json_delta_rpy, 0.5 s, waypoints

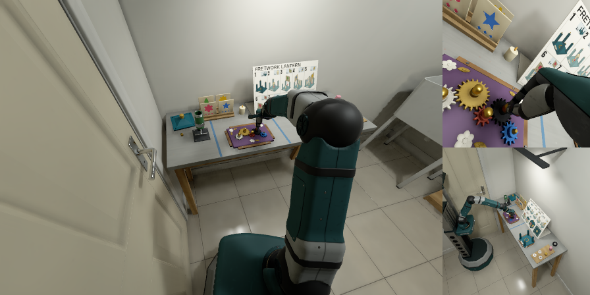R 686 70 57, 2 0 -100, 100 9 2, 0, tips 15 40 125, 17 51 125, 6 43 69. Base. Head 8 49. Camera 16 183 622, 65 9 -75, 13 -99 0

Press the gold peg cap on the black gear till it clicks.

{"arm": {"position": {"x": -1.2, "y": -0.2, "z": -13.4}, "rotation": {"roll": -0.2, "pitch": 0.7, "yaw": 0.0}, "thumb": {"thumb_x": 1.1, "thumb_y": 7.7, "thumb_z": -2.3}, "index": {"index_x": 1.0, "index_y": -6.7, "index_z": -2.0}, "middle": {"middle_x": 0.0, "middle_y": 0.0, "middle_z": -0.1}}}
